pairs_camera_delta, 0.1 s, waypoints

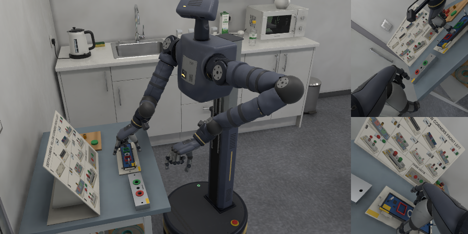R -224 158 1466, 1 88 47, -98 11 -17, 69, tips 15 -10 123, 16 104 124, 6 44 78, -10 40 66, -21 39 60. L 6 201 1259, -20 95 24, 96 15 23, 43, tips 15 -7 124, 15 -86 125, 6 -43 75, -10 -40 66, -21 -39 60. Base. Camera 897, -2 -88 -48

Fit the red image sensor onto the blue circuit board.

R: position x=-1 y=+0 z=-1 rotation rx=+0.2 ry=+0.1 rz=-0.6 grip=+3 thumb thumb_x=+0 thumb_y=-2 thumb_z=-1 index index_x=-1 index_y=+1 index_z=-1 middle middle_x=+0 middle_y=+0 middle_z=-3 ring ring_x=+0 ring_y=+0 ring_z=+0 little little_x=+0 little_y=+0 little_z=+0 | L: position x=+0 y=+1 z=-1 rotation rx=+0.1 ry=-0.4 rz=-0.2 grip=+1 thumb thumb_x=+0 thumb_y=+0 thumb_z=+0 index index_x=+0 index_y=+0 index_z=+0 middle middle_x=+0 middle_y=+0 middle_z=+0 ring ring_x=+0 ring_y=+0 ring_z=+0 little little_x=+0 little_y=+0 little_z=-1 | base forward=+0 left=+0 turn_left=+0.0
